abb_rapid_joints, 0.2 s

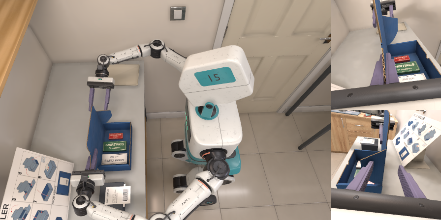R joints 94 45 -92 69 -21 64 -77, 585 -105 1023, 8 94 -34, 100 -9 0, 66. L joints 94 44 -97 65 -16 69 -85, 581 115 1002, 3 -94 -34, -100 -2 -2, 3. Torso joints 258. Base. Camera 278 501 2005, -3 -52 -86, -100 3 1
T_ROB_R: MoveAbsJ [94.1,45.4,-91.8,68.8,-20.9,64.3,-77.2], vmax, fine, tool0;
T_ROB_R: g_MoveTo 65.5;
T_ROB_L: MoveAbsJ [94.4,44.1,-96.6,64.7,-16.4,68.7,-85.2], vmax, fine, tool0;
T_ROB_L: g_MoveTo 2.5;
Set_torso [258.1];
Set_base [0.0,0.0,0.0];

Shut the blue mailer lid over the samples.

T_ROB_R: MoveAbsJ [92.9,40.4,-91.1,66.3,-21.2,66.3,-78.9], vmax, fine, tool0;
T_ROB_R: g_MoveTo 65.8;
T_ROB_L: MoveAbsJ [94.6,44.4,-96.7,65.3,-16.4,67.8,-84.5], vmax, fine, tool0;
T_ROB_L: g_MoveTo 0.0;
Set_base [0.0,0.1,0.0];
